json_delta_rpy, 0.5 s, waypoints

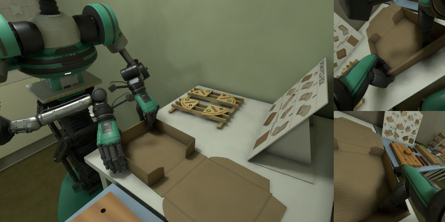R 470 -62 820, 18 9 -98, 81 -58 10, 96, tips 15 -9 122, 21 106 124, 4 106 125, -13 107 121, -28 104 102. L 400 114 832, -11 0 -99, -99 3 11, 2, tips 15 -36 124, 15 -62 125, 6 -45 63, -10 -43 56, -22 -42 51. Base. Camera 968 -350 1317, -60 62 -50, 74 67 -4

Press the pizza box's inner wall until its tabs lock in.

{"right": {"position": {"x": -1.0, "y": -1.5, "z": -5.0}, "rotation": {"roll": -0.6, "pitch": 0.2, "yaw": 0.1}, "thumb": {"thumb_x": -2.8, "thumb_y": 0.9, "thumb_z": 0.0}, "index": {"index_x": 0.2, "index_y": 0.0, "index_z": 0.2}, "middle": {"middle_x": 0.1, "middle_y": 0.3, "middle_z": -0.8}, "ring": {"ring_x": 0.1, "ring_y": -0.6, "ring_z": 0.0}, "little": {"little_x": 0.1, "little_y": 0.0, "little_z": 0.0}}, "left": {"position": {"x": 0.0, "y": 0.0, "z": -22.0}, "rotation": {"roll": 0.0, "pitch": 0.2, "yaw": -0.5}, "grip": 0.00, "thumb": {"thumb_x": 2.0, "thumb_y": -15.6, "thumb_z": -5.4}, "index": {"index_x": 2.1, "index_y": 12.6, "index_z": -4.8}, "middle": {"middle_x": -0.1, "middle_y": 0.0, "middle_z": -0.1}, "ring": {"ring_x": -0.1, "ring_y": -0.3, "ring_z": -0.2}, "little": {"little_x": 0.4, "little_y": 0.0, "little_z": 0.0}}, "base": {"forward": 0.1, "left": -0.1, "turn_left": 0.0}}
